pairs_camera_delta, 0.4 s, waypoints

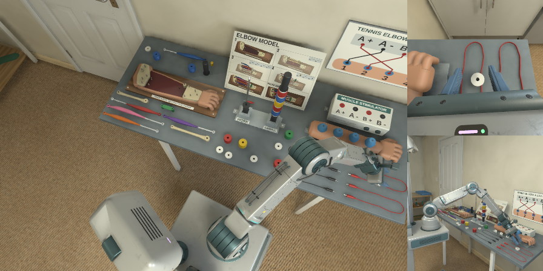R 768 180 1231, 74 42 53, -26 90 -35, 52. Base. Camera 1324, -8 -39 -92

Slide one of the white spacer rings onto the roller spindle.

position x=+4 y=+20 z=+43 rotation rx=+0.0 ry=+0.0 rz=-0.1
